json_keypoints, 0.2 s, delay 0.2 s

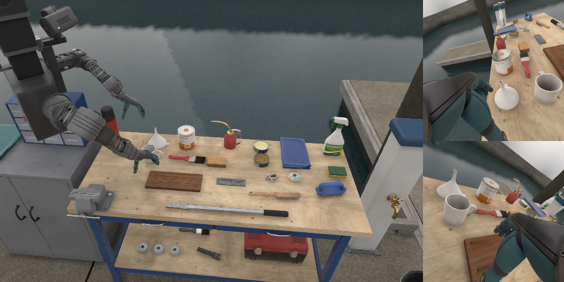R 310 -380 1035, -1 4 -100, 100 6 0, 96, tips 15 -12 123, 21 106 124, 4 106 125, -13 107 122. L 431 -22 1097, -19 -19 -96, -93 35 11, 96, tips 15 12 123, 21 -106 124, 4 -106 125, -13 -107 122. Base. Camera -130 -1511 2163, 47 61 -64, 79 -61 0
{"right": {"points": [310.7, -384.1, 1155.3, 252.1, -383.0, 1035.6, 367.9, -376.4, 1035.1], "thumb": [14.9, -12.0, 123.1], "index": [21.1, 105.6, 124.2], "middle": [3.9, 106.3, 125.3], "ring": [-12.6, 106.7, 121.6]}, "left": {"points": [453.6, 1.0, 1212.4, 377.1, -1.6, 1103.3, 485.1, -41.9, 1090.2], "thumb": [15.1, 12.0, 123.1], "index": [21.1, -105.7, 124.2], "middle": [4.0, -106.3, 125.3], "ring": [-12.5, -106.8, 121.6]}, "base": [0.0, 0.0, 0.000]}

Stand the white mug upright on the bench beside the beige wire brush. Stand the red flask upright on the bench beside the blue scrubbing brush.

{"right": {"points": [344.4, -330.5, 1147.7, 285.9, -329.6, 1028.0, 401.4, -319.1, 1027.8]}, "left": {"points": [479.3, 41.7, 1182.6, 391.8, 41.4, 1082.0, 485.6, -25.3, 1067.5]}}
